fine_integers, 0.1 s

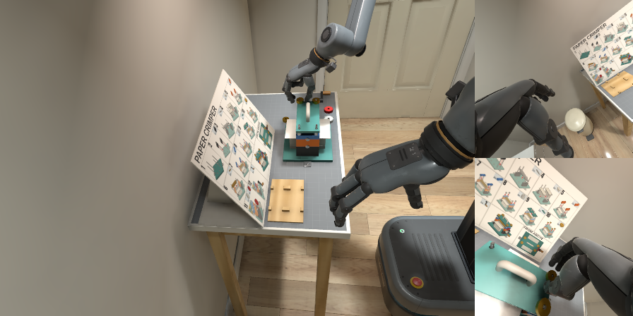R 582 -170 949, -2 1 -100, 99 -16 -2, 30, tips 17 24 124, 26 70 125, 6 70 124, -13 40 67. L 479 428 1158, 0 -1 -100, -100 -1 0, 96, tips 17 13 122, 29 -106 123, 6 -107 125, -18 -107 121. Base. Camera 604 778 1609, 17 -70 -69, -99 -10 -14
58206,-16952,94929,-23839,-20200,142,2981,1674,2359,12365,2559,6971,12477,560,7010,12410,-1311,4030,6683,47853,42773,115822,22307,-22036,36,9600,1686,1265,12195,2906,-10599,12349,560,-10691,12459,-1799,-10702,12099,0,0,0

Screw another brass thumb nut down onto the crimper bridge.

58039,-17052,94716,-18766,-25156,-5,2979,1660,2339,12365,2522,6979,12474,560,7014,12406,-1313,4032,6699,47828,42683,115872,22326,-22051,40,9600,1684,1265,12195,2906,-10599,12349,560,-10691,12459,-1799,-10702,12099,-2,0,3
